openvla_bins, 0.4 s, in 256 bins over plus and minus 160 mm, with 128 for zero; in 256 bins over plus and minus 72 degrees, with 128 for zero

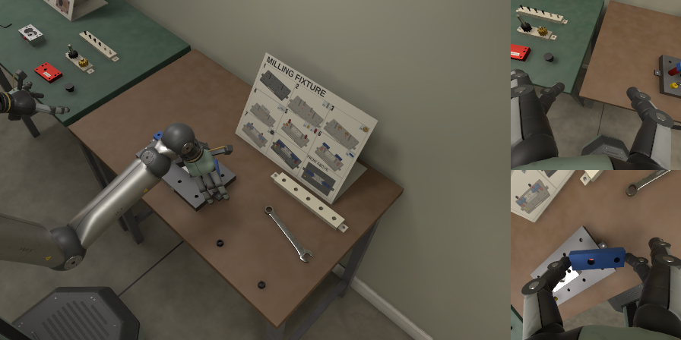R -119 5 1241, 26 34 90, 21 90 -39, 80, tips 0 -47 145, 23 83 143, 0 50 147, -23 82 143. L -639 -211 1376, 43 -14 89, 84 43 -33, 97, tips 0 58 145, 23 -99 133, 0 -56 147, -23 -102 129. Base. Camera 1158, 0 -59 -81

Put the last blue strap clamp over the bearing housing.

101 110 153 106 97 100 132 128 128 128 128 128 128 128 128 128 128 128 128 128 128 128 128 128 128 195 128 128 128 128 128 128 128 128 128 128 128 128 128 128 128
